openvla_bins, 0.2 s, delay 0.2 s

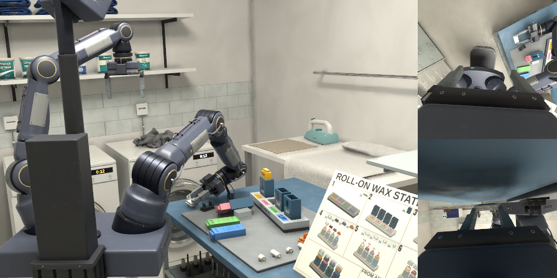R -62 235 1827, -78 53 -32, 47 16 -87, 47. L -302 -160 1693, 4 98 20, 100 -3 -7, 110. Base. Camera 622, -4 -98 -20

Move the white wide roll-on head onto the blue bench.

128 130 128 128 128 128 96 128 128 128 128 128 128 255 128 128 128
